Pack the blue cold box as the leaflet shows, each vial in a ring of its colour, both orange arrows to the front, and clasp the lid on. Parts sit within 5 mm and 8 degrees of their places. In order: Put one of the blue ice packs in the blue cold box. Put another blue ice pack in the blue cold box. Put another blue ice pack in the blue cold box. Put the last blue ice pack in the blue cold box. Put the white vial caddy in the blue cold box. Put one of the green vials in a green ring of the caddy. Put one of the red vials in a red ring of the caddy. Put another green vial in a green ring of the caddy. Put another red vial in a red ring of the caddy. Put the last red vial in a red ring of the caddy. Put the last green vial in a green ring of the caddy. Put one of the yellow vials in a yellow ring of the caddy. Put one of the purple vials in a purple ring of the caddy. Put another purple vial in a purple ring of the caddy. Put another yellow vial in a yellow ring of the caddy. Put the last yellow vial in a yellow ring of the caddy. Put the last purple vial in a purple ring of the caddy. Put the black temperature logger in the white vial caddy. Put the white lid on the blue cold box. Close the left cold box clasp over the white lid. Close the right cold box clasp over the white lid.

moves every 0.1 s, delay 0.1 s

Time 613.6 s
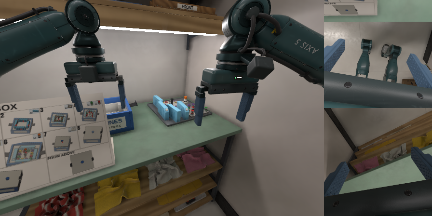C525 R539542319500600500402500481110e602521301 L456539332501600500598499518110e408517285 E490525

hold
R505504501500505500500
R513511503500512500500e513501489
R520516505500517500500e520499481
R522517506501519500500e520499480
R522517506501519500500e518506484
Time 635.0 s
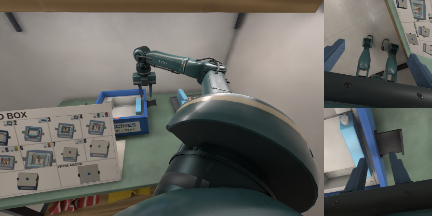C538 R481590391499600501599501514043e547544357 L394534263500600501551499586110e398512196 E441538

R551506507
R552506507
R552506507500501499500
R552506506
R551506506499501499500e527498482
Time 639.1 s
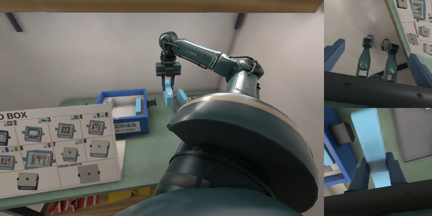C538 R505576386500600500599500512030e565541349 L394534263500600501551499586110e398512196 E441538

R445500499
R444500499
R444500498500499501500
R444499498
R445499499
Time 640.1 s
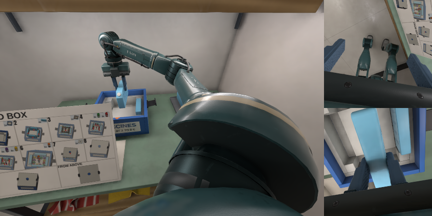C538 R447575384500600500599500514030e512543358 L394534263500600501551500586110e398512196 E441538

R448502498
R455504499
R469510500
R483514501
R494511501
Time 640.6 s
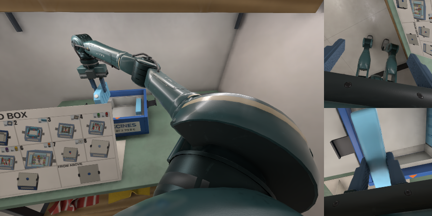C538 R422577383500600499599500514030e485539348 L394534263500600501551499586110e398512196 E441538

R499503501500499500500
hold
hold
hold
hold
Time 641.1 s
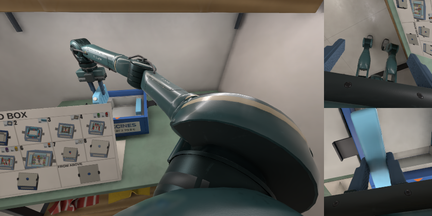C538 R420580384500600500599500515030e483540347 L394534263500600501551499586110e398512196 E441538

hold
R501498500
hold
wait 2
R501508501500500501500
R502517502
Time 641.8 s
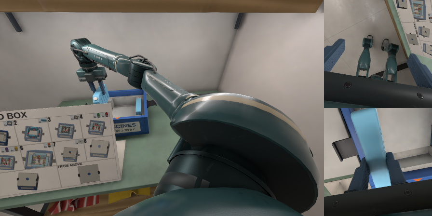C538 R420580384500600500599500515030e484540347 L394534263500600501551499586110e398512196 E441538

R502523502
R500524501
R499526499
R498527499
R497525499
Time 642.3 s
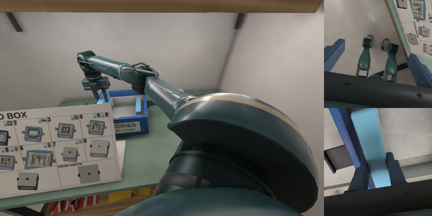C538 R421594385499600500599501515030e486546348 L394534263500600501551499586110e398512196 E441538

R498522499
R500518499500499501500
R501515500
R501508500
hold
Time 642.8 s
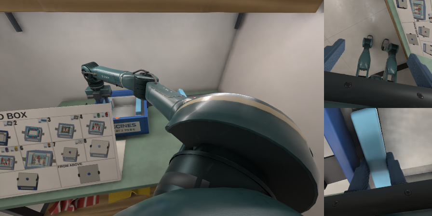C538 R420604385498600500599502516030e486552347 L394534263500600501551499586110e398512195 E441538

R500499499
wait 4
R500499498
hold
hold
hold
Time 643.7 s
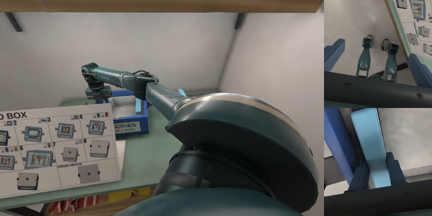C538 R420605384499600500599501516030e486552348 L394534263500600501551499586110e398512195 E441538

R500500499499500500514
R500500499499500500504
hold
R500500500
R500493500
R500480500
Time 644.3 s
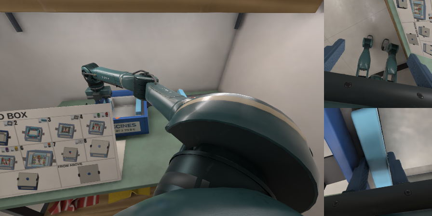C538 R420605384499600500599502516034e485552347 L394534263500600501551499586110e398512196 E441538

R502469502
R507465504501500500500
R517471509501500500514
R530484515502500500500
R541495521503500500500
